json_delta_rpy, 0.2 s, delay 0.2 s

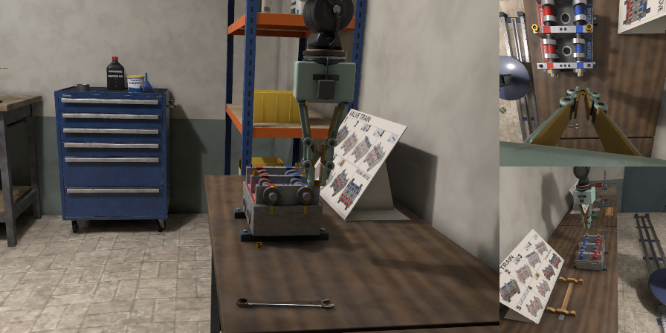R 61 -816 185, 0 0 -100, -15 -99 0, 12. Base. Camera -879 -543 427, 96 -13 -23, -12 -99 3

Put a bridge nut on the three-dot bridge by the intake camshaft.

{"arm": {"position": {"x": 12.5, "y": -3.0, "z": 0.5}, "rotation": {"roll": 0.2, "pitch": 0.1, "yaw": 15.8}, "grip": 0.00}}
